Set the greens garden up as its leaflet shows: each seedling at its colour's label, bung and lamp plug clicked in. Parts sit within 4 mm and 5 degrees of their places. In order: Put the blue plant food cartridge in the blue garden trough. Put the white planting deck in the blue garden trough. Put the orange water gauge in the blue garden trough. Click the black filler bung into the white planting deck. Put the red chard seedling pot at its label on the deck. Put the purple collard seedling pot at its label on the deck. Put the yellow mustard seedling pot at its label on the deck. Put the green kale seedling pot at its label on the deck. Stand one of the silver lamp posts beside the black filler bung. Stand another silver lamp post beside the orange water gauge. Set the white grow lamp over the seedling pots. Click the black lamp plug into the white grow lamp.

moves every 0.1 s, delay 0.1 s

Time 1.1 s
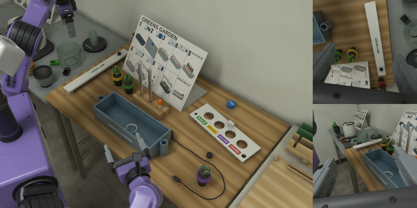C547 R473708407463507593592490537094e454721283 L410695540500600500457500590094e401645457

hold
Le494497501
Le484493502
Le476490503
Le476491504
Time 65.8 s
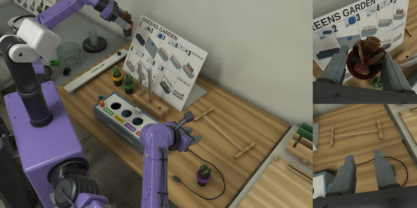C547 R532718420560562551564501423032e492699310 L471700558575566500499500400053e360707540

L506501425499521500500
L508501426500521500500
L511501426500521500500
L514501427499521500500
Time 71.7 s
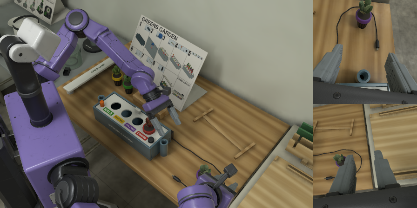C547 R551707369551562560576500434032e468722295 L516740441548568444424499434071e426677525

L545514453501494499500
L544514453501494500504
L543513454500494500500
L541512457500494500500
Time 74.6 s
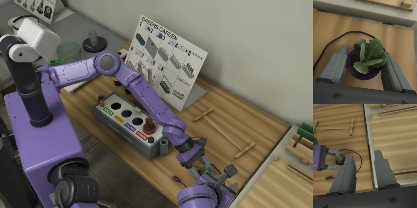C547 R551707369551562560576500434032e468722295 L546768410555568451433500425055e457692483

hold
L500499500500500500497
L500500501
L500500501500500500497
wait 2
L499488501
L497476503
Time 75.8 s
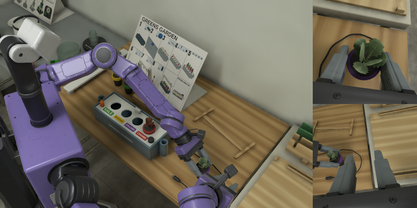C547 R551707369551562560576501434032e468722295 L543758413554568451433500426053e454685488

L459466538500505500500
L457467539500505500500
L457467539500505501500e459485551
L457467539500505501500e456491550
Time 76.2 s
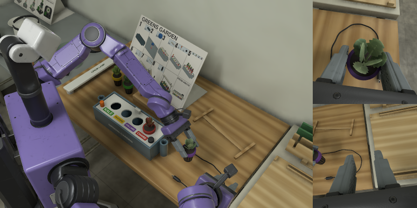C547 R551707369551562560576500435032e468722295 L530746426552568448429501430053e443675504

L457467539500506501500e453497549
L457468539500506500500e451502546
L457467539500506500500e448506543
L457468539500505501500e447509539
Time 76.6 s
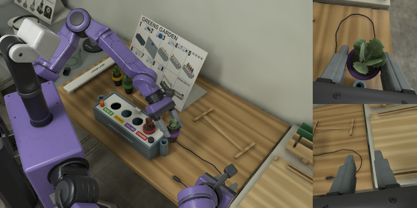C547 R551707369551562560576500435032e468722295 L515734439549568445425501434053e427673521

L458467540500505501500e446511534
L458468540500505501500e445513529
L457471540500506501500e445516525
L456476540500506501500e446520522
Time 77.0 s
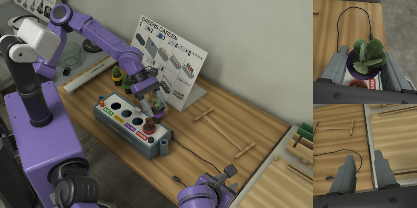C547 R551707369551562560576500435032e468722295 L501723453545568442421501438053e408676533

L459490537499505501500e451524519
L465508533499505500500e458526515
L474531524e470527511
L483548516500503501500
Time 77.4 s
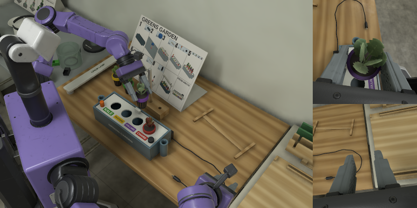C547 R551706369551562560576500435032e468722295 L486718466542568439418500443053e390684540

R501500500 L491558508
L496559503
L498549501
L498537500
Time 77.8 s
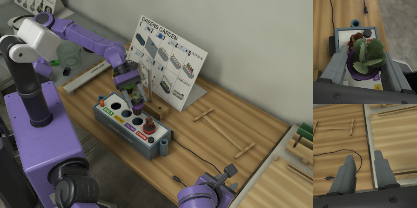C547 R551707369551562560576500434032e468722295 L482736470540568438416500445053e386692543

L499521500
hold
hold
hold
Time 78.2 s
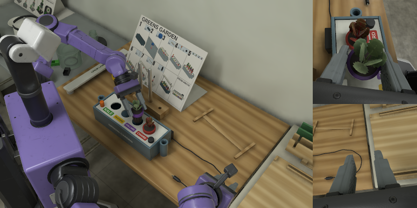C547 R551706369551562560576500434032e468722295 L482746470540568438416500445053e387694544

hold
L500507500
L500516500501499499500
L500526500
L499530500
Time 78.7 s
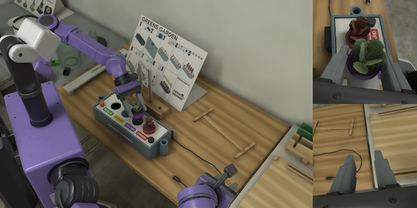C547 R551706369551562560576500434032e468722295 L482748470540568439416500445053e388695544

L499528500
L499521500
L500512500
hold
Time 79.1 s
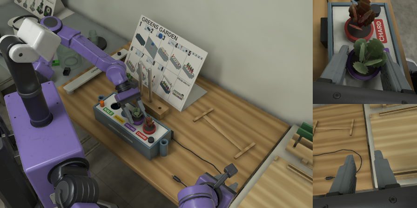C547 R551707369551562560576500434032e468722295 L482757470541568439417501445053e390697544

hold
hold
hold
L500501500500500500508
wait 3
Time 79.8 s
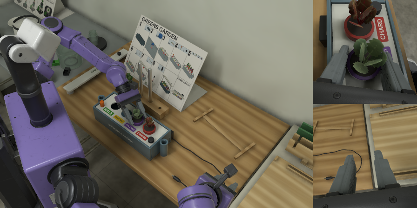C547 R551707369551562560576500434032e468722295 L482758470541568439417501445053e390697544

hold
hold
L498497504
L494490510
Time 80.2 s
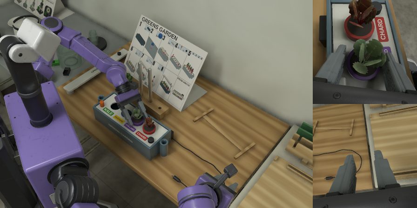C547 R551707369551562560576500434032e468722295 L482758470541568439417501445061e390697544

L489481517
L485474521
L483469525
L484466527500499501500
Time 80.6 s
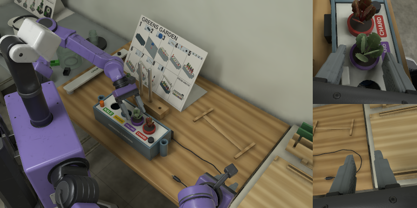C547 R551707369551562560576500434032e468722295 L479753475541568439417501444061e382699544

L487464530500494500500
L491462532499488500500
L495461533499483499500
L498462533499480499500
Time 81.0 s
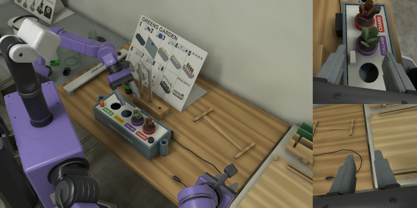C547 R551707369551562560576500435032e468722295 L474741485545568442420501439061e369703543

L500464532499478499500
L501465531499478499500
L501466531500478499500
L500465532500478499500
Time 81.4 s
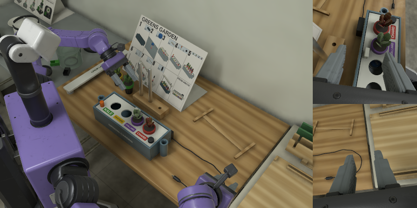C547 R551706369551562560576500434032e468722295 L474728496559566454438501422061e361709541

L500465532499478499500
L500465532499478499500
L500466531499479499500
L500467530500479499500
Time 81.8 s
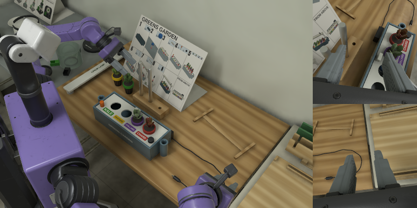C547 R551706369551562560576500434032e468722295 L474716507570565471461501408061e359711540

L500471527500482499500
L499478521500486499500
L499485514500490499500
L500492507
